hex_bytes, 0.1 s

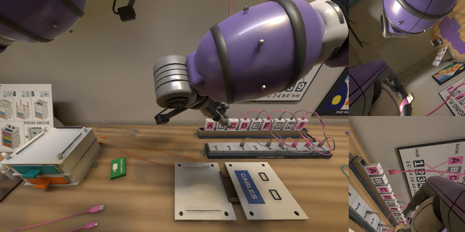R 150 203 300, 73 68 -7, 18 -9 98, 13, tips 15 27 124, 16 67 126, 6 43 74, -10 40 66. L 98 -89 342, 62 5 78, -79 0 62, 4, tips 17 -33 106, 18 -60 108, 6 -45 63, -10 -43 56. Base. Head 0 33. Camera 441, 0 54 84, 100 0 0

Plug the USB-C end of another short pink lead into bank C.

86C869779800800800DBC800800800800800800800800800800800800800800800800800800FFF800800800800800800800800800800800800800800800800800
